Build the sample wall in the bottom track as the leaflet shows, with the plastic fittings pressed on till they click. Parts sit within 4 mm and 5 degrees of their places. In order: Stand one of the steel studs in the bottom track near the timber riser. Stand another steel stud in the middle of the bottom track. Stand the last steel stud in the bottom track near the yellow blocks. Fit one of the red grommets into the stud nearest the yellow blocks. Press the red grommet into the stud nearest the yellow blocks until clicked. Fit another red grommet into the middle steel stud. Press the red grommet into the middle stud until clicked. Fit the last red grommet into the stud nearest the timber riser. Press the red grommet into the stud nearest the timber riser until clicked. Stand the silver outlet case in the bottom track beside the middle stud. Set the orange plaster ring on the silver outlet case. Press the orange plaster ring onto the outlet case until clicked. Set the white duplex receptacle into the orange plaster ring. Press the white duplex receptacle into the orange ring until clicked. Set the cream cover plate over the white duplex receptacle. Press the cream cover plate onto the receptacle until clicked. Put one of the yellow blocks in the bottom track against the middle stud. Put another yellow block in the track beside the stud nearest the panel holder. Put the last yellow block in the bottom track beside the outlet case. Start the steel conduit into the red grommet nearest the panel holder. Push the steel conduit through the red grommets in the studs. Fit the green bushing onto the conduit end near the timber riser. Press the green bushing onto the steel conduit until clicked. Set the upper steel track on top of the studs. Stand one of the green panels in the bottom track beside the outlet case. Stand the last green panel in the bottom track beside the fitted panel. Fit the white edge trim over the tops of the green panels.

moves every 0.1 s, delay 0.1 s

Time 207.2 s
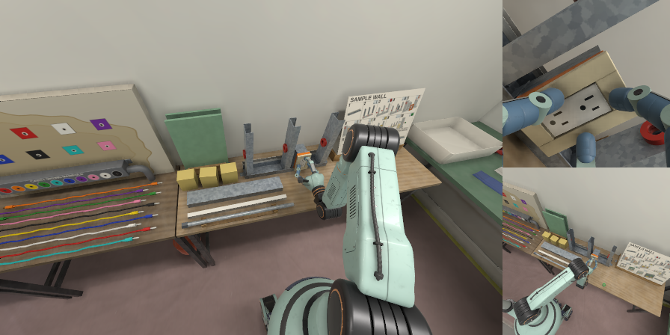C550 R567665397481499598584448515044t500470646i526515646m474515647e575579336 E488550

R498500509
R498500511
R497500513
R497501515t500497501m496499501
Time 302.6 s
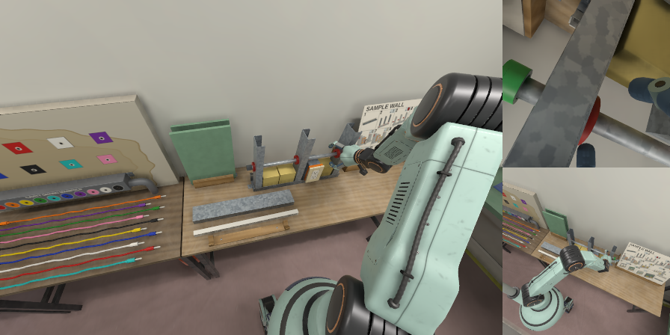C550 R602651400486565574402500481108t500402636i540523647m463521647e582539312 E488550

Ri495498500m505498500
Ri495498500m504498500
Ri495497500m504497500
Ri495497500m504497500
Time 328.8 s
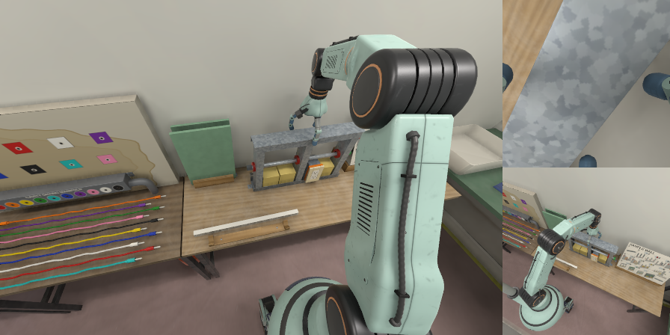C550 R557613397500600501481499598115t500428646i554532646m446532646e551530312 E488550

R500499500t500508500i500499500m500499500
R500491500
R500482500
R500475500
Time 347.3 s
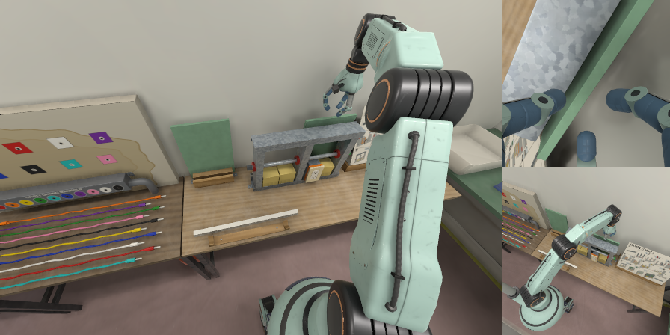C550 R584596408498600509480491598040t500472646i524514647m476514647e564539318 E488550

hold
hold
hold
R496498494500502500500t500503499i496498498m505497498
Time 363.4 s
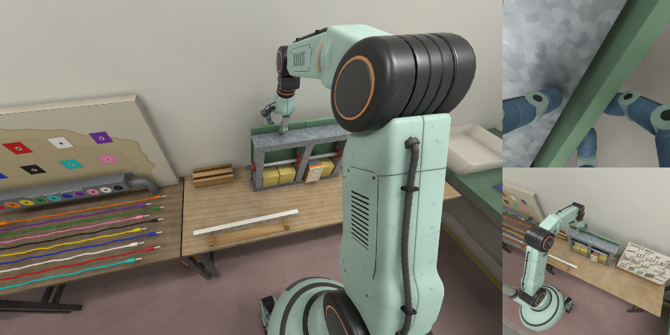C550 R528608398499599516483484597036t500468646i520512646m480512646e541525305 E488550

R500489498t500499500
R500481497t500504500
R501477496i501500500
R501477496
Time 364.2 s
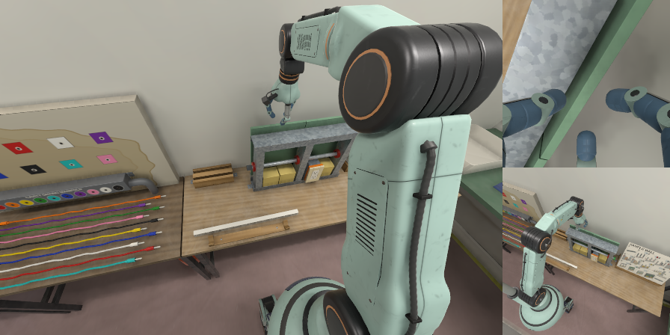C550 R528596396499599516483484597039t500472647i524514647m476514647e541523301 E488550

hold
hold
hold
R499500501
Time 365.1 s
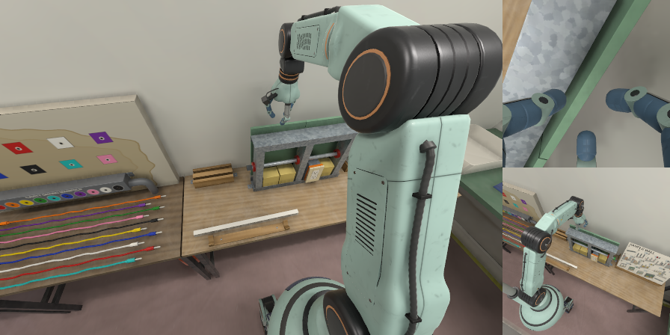C550 R528596396499599516483484597039t500472647i524514647m476514647e541523301 E488550

R497500480501501501500
R494500465502502500500
R490503453503502500500m499501500
R485510445504501501500
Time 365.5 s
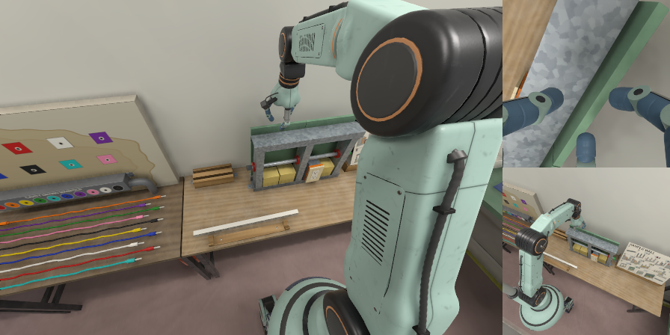C550 R526597386498598518486482597045t500469647i527515647m473515647e542515288 E488550

R481517443504501502500
R478526445502500503500
R477534451500499503500
R477541457498498502500
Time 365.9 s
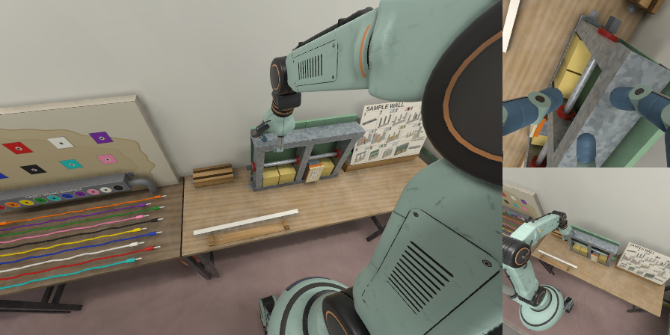C550 R517605363495597524487476596046t500469647i527516647m473515647e543509271 E488550

R477546461497497501500
R479550465495497500500
R481553468494497499500
R482556472493498499500
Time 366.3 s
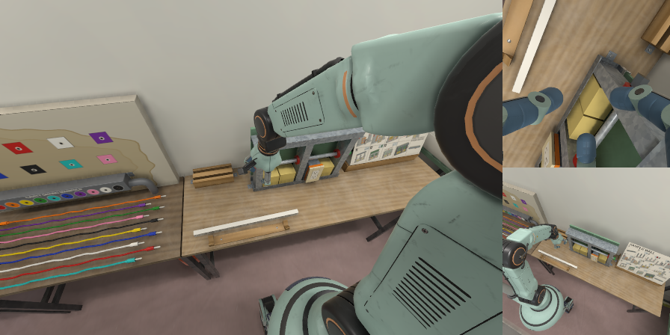C550 R508623348494598520484479597046t500469647i527516647m473516647e541509272 E488550

R483558476492498499500
R485560480492498498500
R486560484492499497500
R487555490494499498500
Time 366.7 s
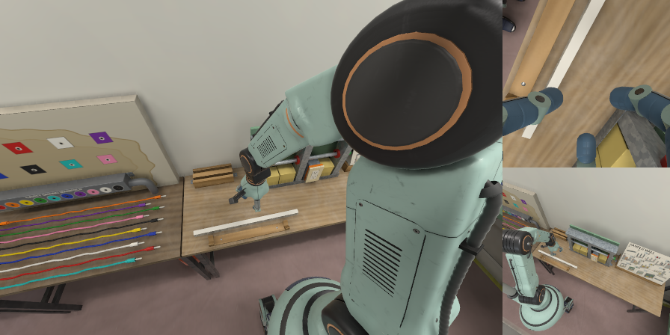C550 R500652336497600507480492598046t500469647i527516647m473516647e526520292 E488550

R488549494495499499500
R491536497497500499500
R494523500
R497510500500500500500
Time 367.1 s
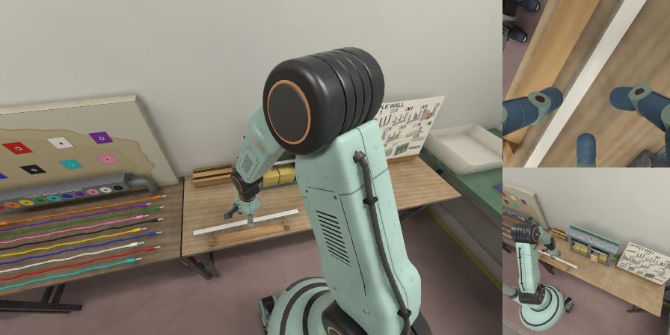C550 R496670333500600501480499598046t500469647i527516647m473516647e518529301 E488550

hold
hold
hold
hold
R501508501
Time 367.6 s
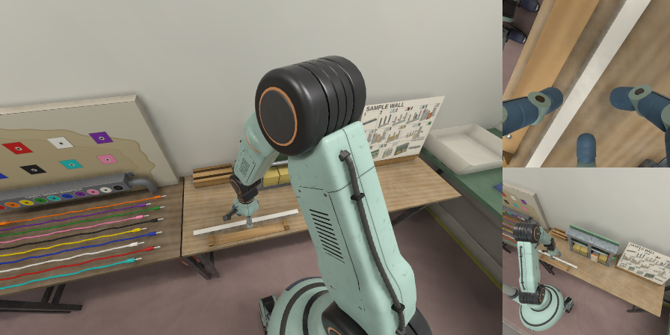C550 R495673333500600501480499598046t500469647i527516647m473516647e517531303 E488550

R501516501
R501519500
R500518500
R500516500
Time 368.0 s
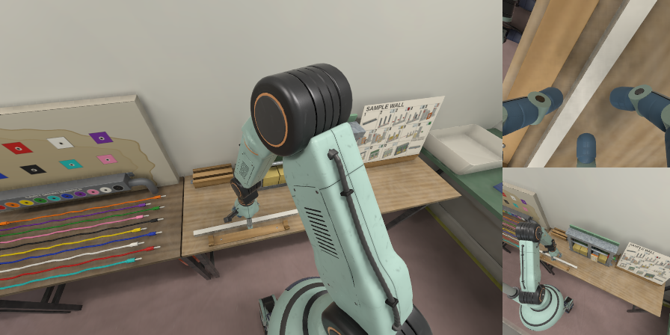C550 R495679333500600501480499598046t500469647i527516647m473516647e514536308 E488550

R500514500
R500510500
R500506500t500505500i495497500m505497500
R500504500
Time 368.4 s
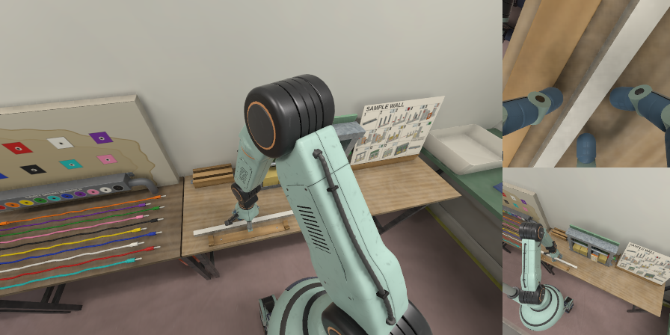C550 R495684334500600501480499598046t500469647i527516647m473515647e513540310 E488550

R500502500500501500500t500505500i495497500m505497500
Rt500505500i495497500m505497500
R500500500500500500500t500505500i495497500m505497500
Rt500505500i495497500m505497500
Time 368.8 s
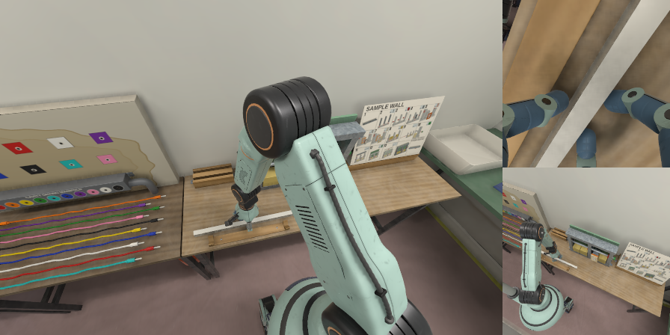C550 R495685334500600501481499598033t500475647i521512647m479512647e512540311 E488550

Rt500505500i495497500m505497500
Rt500499500i497498500m506497500
Rt500499499i500500499m506496499
Rm506495499
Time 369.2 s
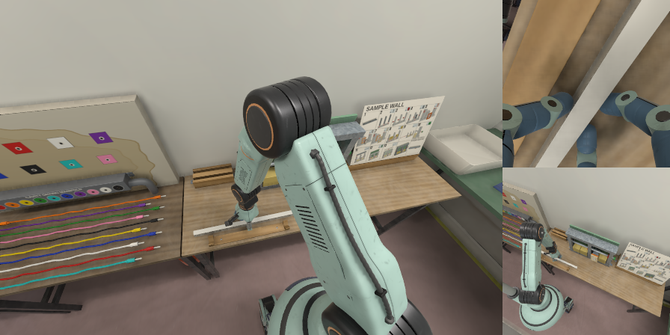C550 R495685334500600501480499598024t500478647i517510647m484510648e512540311 E488550

Rm506495499
Rt500503499i497498499m504497498
Rt500509497i490494496m509494494
Rt500514494i485491492m513491490
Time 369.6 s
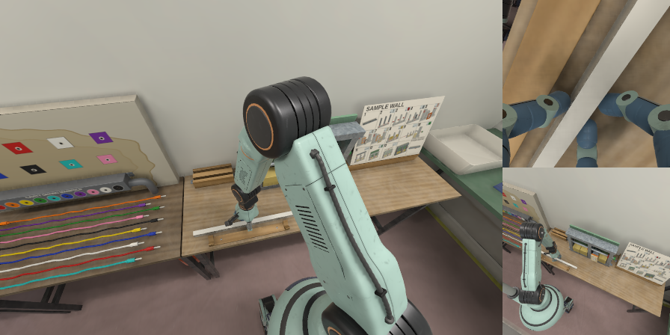C550 R495685334500600501480499598021t500477647i516510646m489508647e512540311 E488550

Rt500514494i486491493m513490491
Rt500514494i491492495m510489493
Rt500514494i495493497m507489495
R500497500i496492497m506489495
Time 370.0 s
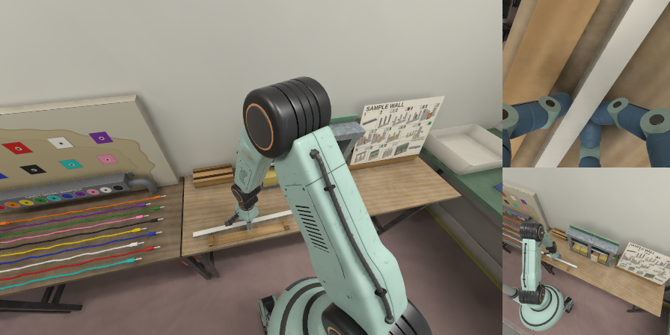C550 R495685334500600501480499598012t500478646i508507643m494508644e512540311 E488550

R500486500m505488494
R501473500
R505462503i496491496m504487495
R512458507501500500500
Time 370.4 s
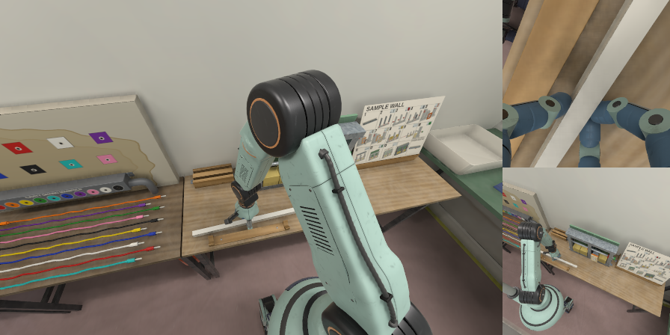C550 R496677334500600501480499598012t500478646i508507644m494507644e517532305 E488550

R520455514502500501500
R527453519502500501500i497491496m503487495
R531453520503500500500
R531453521503500500500
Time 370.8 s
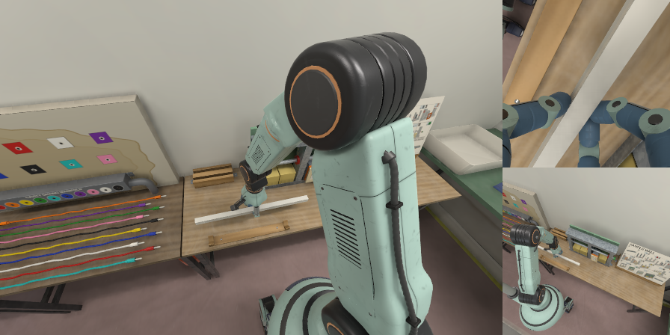C550 R504659339498600504480496598012t500478646i508507644m494507645e527523297 E488550

R530453521503500500500i499491497m502487495
R530453521503500500500
R531452521503501500500
R531452521503501500500
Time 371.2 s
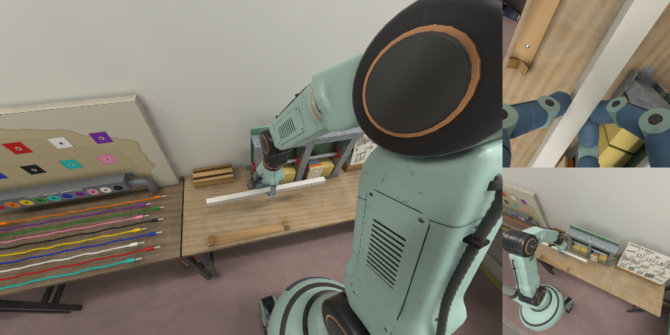C550 R519636349497600509480491598012t500477647i508506644m494506644e540513282 E488550

R531452521504500500500
R530453521504500500500t500516493i500490497m501487496
R531451521503500500500
R531453522503500500500
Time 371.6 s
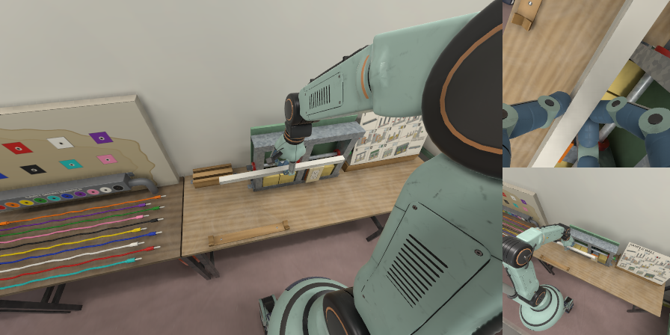C550 R533614358496599514481485597012t500477647i509506644m493506644e546509273 E488550

R529459526503500500500
R527466531503501500500
R522478536503501500500
R518488538503500500500
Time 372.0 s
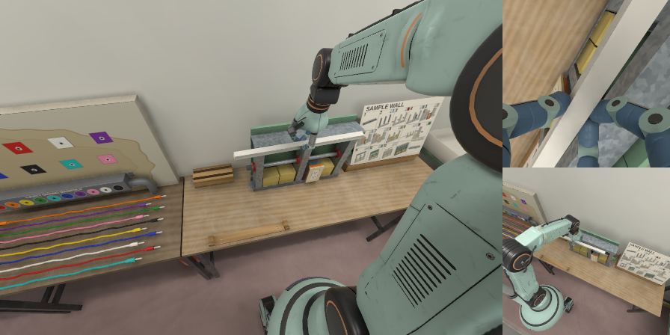C550 R544599368496598518481481596012t500477647i509506644m493506645e547510274 E488550

R515494540502500500500
R514497541503500500500
R514499541503500500500
R514499539503500500500
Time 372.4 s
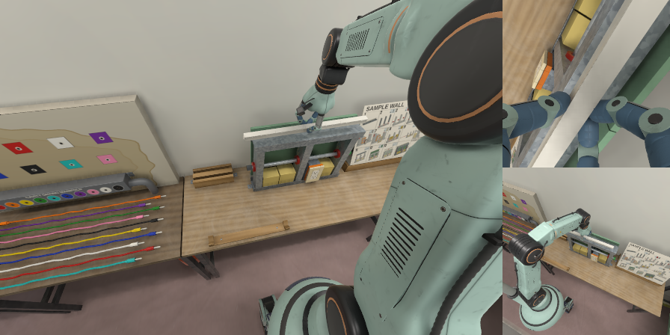C550 R551595385495598521481478596012t500477647i509506644m493506645e549514287 E488550

R510499531
R507499522502500500500
R504499512
hold
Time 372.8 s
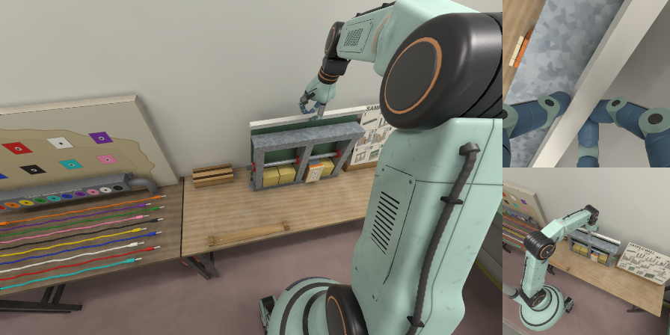C550 R556595399495597524481476595012t500477647i509506644m493506645e552520298 E488550

hold
hold
R499507500510501503500
R498513500519502505500
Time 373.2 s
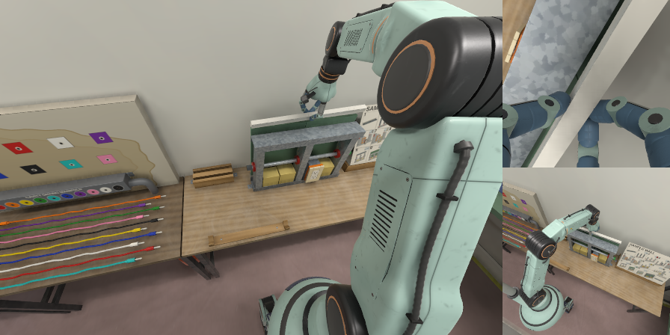C550 R556595400495597524481475595012t500477647i509506644m493506645e552521299 E488550

R499514500514501504500
R500513502505500501500
R499509507
R498504509499500500500
